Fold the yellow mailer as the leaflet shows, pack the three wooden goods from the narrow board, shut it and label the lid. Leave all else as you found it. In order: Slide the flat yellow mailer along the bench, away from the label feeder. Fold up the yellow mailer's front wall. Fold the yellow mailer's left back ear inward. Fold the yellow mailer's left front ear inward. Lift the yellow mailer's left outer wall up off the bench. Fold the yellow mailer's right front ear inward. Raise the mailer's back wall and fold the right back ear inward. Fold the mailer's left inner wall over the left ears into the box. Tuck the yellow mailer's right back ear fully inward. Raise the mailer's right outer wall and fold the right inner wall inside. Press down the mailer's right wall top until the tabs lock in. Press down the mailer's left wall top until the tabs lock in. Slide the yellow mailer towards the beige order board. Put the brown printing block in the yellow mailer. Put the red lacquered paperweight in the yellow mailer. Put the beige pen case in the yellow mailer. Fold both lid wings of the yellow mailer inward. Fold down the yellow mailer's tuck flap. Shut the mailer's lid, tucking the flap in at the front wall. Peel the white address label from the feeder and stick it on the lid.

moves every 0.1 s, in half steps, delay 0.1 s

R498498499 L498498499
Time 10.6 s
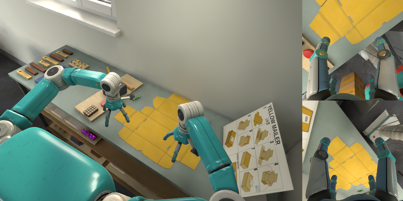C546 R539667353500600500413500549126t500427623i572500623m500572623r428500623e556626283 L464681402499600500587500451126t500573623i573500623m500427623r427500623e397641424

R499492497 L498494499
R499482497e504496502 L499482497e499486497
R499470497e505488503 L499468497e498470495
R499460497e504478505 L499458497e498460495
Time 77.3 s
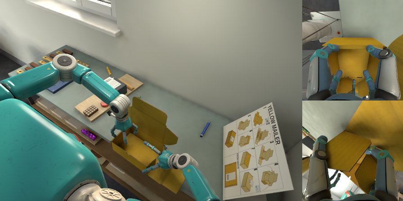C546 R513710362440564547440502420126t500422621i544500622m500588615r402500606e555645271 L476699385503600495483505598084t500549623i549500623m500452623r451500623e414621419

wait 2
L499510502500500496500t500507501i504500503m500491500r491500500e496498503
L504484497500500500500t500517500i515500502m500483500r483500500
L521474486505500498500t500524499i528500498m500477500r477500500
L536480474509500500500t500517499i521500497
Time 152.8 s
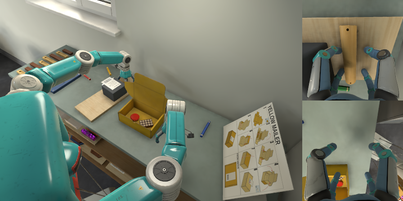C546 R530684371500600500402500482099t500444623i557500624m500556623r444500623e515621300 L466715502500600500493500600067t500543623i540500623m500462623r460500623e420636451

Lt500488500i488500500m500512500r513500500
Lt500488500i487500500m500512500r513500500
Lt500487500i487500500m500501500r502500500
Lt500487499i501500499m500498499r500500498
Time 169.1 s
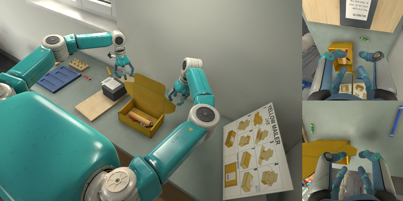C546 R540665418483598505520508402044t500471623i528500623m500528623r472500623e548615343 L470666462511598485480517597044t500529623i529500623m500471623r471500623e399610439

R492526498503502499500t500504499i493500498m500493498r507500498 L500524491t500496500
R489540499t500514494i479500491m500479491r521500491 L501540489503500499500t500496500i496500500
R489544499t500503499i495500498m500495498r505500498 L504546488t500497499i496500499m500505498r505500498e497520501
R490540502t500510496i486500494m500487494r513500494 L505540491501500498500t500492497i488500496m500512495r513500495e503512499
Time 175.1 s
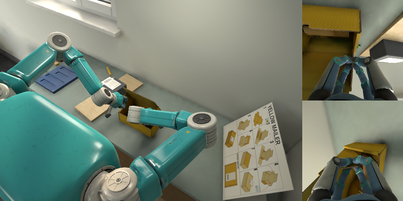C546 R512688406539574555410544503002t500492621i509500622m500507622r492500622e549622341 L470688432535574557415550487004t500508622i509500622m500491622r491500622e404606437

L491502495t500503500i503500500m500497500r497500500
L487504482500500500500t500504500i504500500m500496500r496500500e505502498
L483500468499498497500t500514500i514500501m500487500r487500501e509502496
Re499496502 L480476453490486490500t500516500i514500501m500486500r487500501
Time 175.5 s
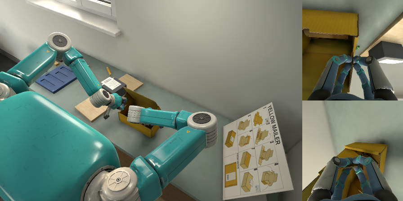C546 R512688406539574555410544503002t500491621i509500622m500507622r492500622e549622341 L468689429535575557415550487012t500512622i512500622m500487623r488500622e404607437

L481452442475474482500t500512500m500489500r489500501
L494428447460462472500t500505501r493500501
L506416458453452466500
L514410465448446461500e460480508
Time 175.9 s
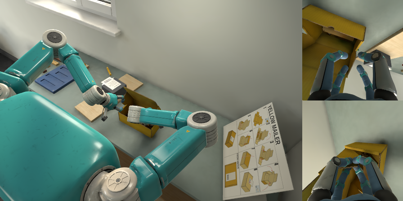C546 R512688406539574555410544503002t500491621i509500622m500507622r492500622e549621341 L465678418536580548430557457038t500526623i525500623m500475623r476500623e401604438

L521412466448446461500e465480506
L539418473449450464500e480490503
L559428484449450464500e498498499
L571436490451450465500e509508500
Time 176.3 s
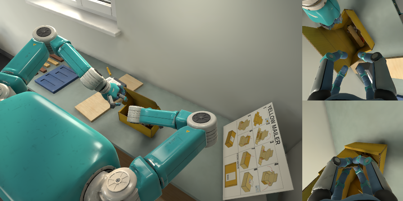C546 R512688406539574555410544503002t500491621i509500622m500507622r492500622e549621341 L472660412543585530471545416038t500526624i525500623m500474623r475500623e394600439

L575444495455454465500
L566464503461460470500
Ri484499490m501485491r517499489 L551484511469468477500
Ri484499490m501485491r517499489 L527494510482484486500
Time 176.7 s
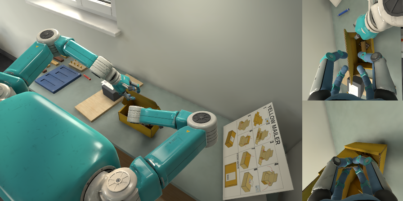C546 R512688406539574555410544503002t500491621i509500622m500507622r492500622e549621341 L488651411554582519509517402038t500526624i525500623m500474623r475500623e397603439

Ri484499490m501485491r517499489
Ri484499490m501485491r517499489 L498496499501500498500
Ri484499490m501485491r517499489
Ri484499490m501485491r517499489
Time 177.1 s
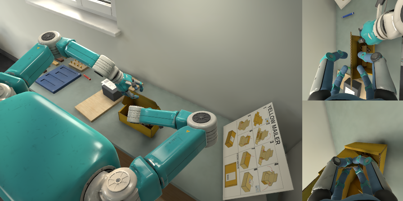C546 R512688406539574555410544503002t500491621i509500622m500507622r492500622e549621341 L490651412556581518515512402038t500526624i525500623m500474623r475500623e397606439

Ri484499490m501485491r517499489 L500500500t500495499i497500500m500503500r504500500
Ri484499490m501485491r517499489 L507508504499500502500t500494499i496500500m500504500r505500500
Ri484499490m501485491r517499489 L512516507498502504500
Ri484499490m501485491r517499489 L517522507t500495500i496500500m500504500r505500500
Ri484499490m501485491r517499489 L518526505i496500500m500504500r505500500
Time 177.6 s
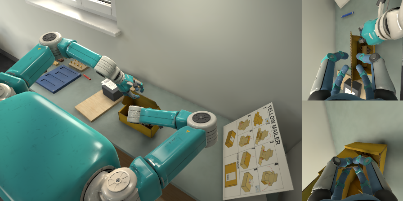C546 R512688406539574555410544503002t500491621i509500622m500507622r492500622e549621341 L491653413556581517514511402030t500521623i522500623m500477623r478500623e398607439

Ri484499490m501486492r517499489 L519526503t500496500i496500500m500504500r505500500
Ri484499490m501486492r517499489 L515520501t500496500i496500500m500504500r505500500
Ri484499490m501485492r517499489 L507512499502500496500t500496500i496500500m500504500r505500500
Ri484498490m501485491r517498489 L499504497505500496500t500496500i496500500m500504500r505500500
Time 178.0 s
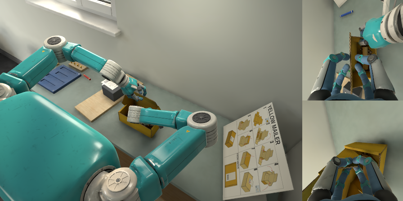C546 R512688406539574555410544503002t500491621i509500622m500507622r492500622e549621341 L495659414555582517513511402022t500516623i518500623m500481623r484500623e402611439

Ri484498490m501485491r517498489 L495502493507500495500t500496500i501500500m500504500r505500500
R500498500502500501500i484498490m501485491r517498489 L493502492509500496500t500496500i501500500m500504500r505500500e500498500
Ri484498490m501485491r517498489 L495502493506500497500t500496500m500500501r506500500e500498500
R500498500i484498490m501485491r517498489 Lt500496500m500499500r506500500e500500500
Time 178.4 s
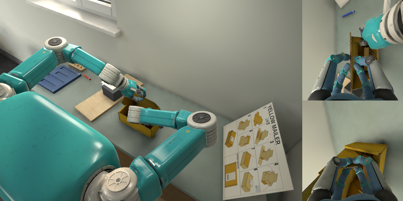C546 R512688406538574555410544503002t500491621i509500622m500507622r492500622e549621341 L495660414558579521514515402014t500512623i517500623m500484623r489500624e401612439

Ri484498490m501485491r517498489 Lt500496500m500500499r506500499
Ri484498490m501485491r517498489 Lt500496500r505500499
Ri484498490m501485491r517498489 Lt500495500
Ri484498490m501485491r517498489 Lt500497499i499500499m500501499
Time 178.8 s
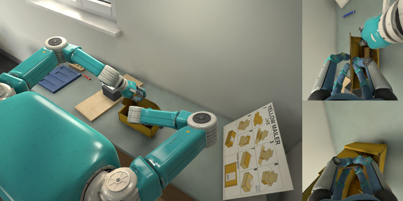C546 R512688406538574555410544503002t500492621i509500622m500507622r492500622e549622341 L495660413559578521514516402011t500508624i518500623m500483623r493500624e401612439

Ri484498490m501485491r517498489 Lt500496497i494500498m500506498r507500496
Rt500506496i488499493m501489494r513499492 Lt500497497
R503498499t500502499i496500498m500497498r504500498 Lt500496497i494500498m500507498r508500496
R505496498500500500500t500499500i501500500m500501500r499500500 Lt500496498m500505498
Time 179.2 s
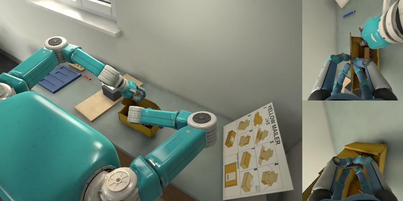C546 R512688406538574555410544503002t500491621i509500622m500507622r492500622e549622341 L495660413559578521514516402008t500507623i515500622m500485623r494500624e401612439

R504494493t500498500i502500500m500502500r498500500
R497488489t500496500i503500500m500503500r497500500 Lt500492496i491500496m500510496r513500493
R486478479t500495500i504500500m500505500r495500500 Lt500489494i488500494m500513493r517500490
R478470468t500486501i514500500m500515501r484500500 Lm500512494
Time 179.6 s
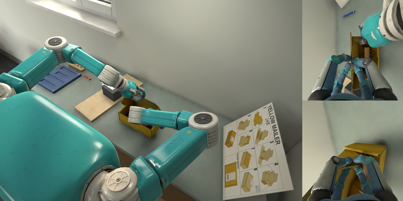C546 R513688405538574555410544503006t500490622i512500622m500509622r490500623e550621340 L495660413559578521514516402007t500507623i514500622m500487622r494500624e401612439

R475466462t500479501i525500499m500523501r476500500
R487466457499500502500t500473501i533500498m500529500r472500500e507478490 Lr516500490
R528480451497498505500t500472500i530500500m500530500r471500500e537474452 Le500504500
R567498452490494515500t500472500i527500500m500530500r471500500e562476409 Lm500512493r517500489e500506500
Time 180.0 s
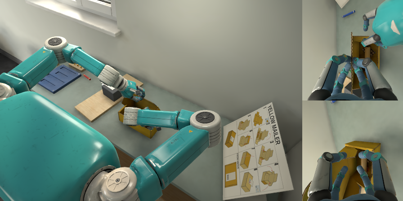C546 R509681397538575555410543503047t500468623i533500622m500529623r470500623e551617339 L495660413559578521514516402004t500506623i512500621m500489622r495500624e401612439

R578518473477488535500i517500501m500522500e563474391 L501498498m500511494r516500490e497496501
R570528501467482550500e547476403
R561528517465480556500i503500500e529502432 Lt500489493i489500494m500512493r518500488e501496498
R555528520468482556500e519540456 Lt500490494i491500495m500511494r516500490
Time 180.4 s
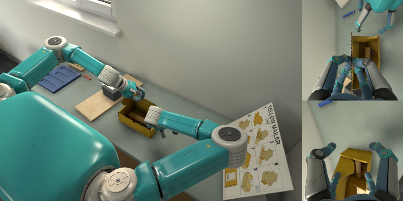C546 R523684392514589544403521490103t500441623i559500623m500558624r442500623e563612319 L495660413559578521514516402004t500506623i511500621m500489622r495500624e401611439

R539536521474482557500e507570488
R520548522480484555500e495578509
R491550520492488541500 Li490500495r517500489
R472542515502494522500 Li491500495r516500490
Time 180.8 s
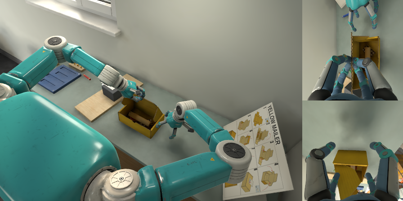C546 R531693396471592525405476478106t500440623i559500623m500559623r441500623e564624315 L495660413559578521514516402004t500506623i511500621m500489621r495500624e401611439

R474524506505498507500 Lr517500489
R490506502504500502500 Lt500488493i489500494m500513492r519500488
Lt500490494i491500495m500510494r516500490
Li491500496
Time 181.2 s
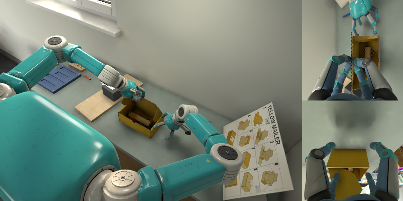C546 R526699399461588526409467475106t500440623i559500623m500559623r441500623e563631316 L495660413559578521514516402004t500506623i511500621m500489621r495500624e401611439

R496498498 Lt500489493i489500494m500513493r519500488
R490504502 Lt500487492i487500492m500515491r521500486
R481512506 Li486500492m500516491
R485518503 Lt500491495i492500496m499510495r516500490
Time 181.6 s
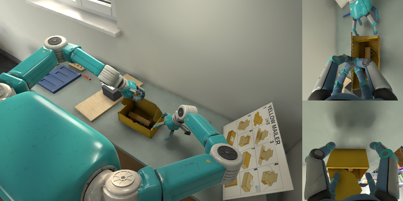C546 R526699399461588526409467475106t500440623i559500623m500559623r441500623e563631317 L495660413559578521514516402004t500506623i511500621m500489621r495500624e401611439

R494522499 Lt500490494i491499495m499511494r517500489
R498522499 Lt500489493i489499494m499513493r519500488
R500518500 Lt500487492i487499492m499515491r521500486
R499514497 Lt500488493i489499494m499513492r519500488
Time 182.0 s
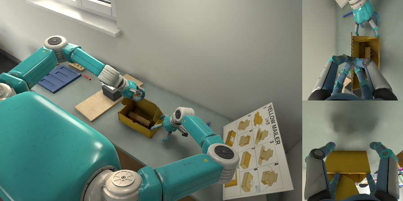C546 R524704400461588526409467475107t500440623i559500623m500561623r441500623e562634318 L495660413559578521514516402004t500506623i511500621m500489621r495500624e401611439

R499512497m500497501r500500501 Lt500491495i492499496m499510494r516500490
Li492499496m499510494
Rm500496501 Li492499496m499510495
Rm500495501 Lm499511494
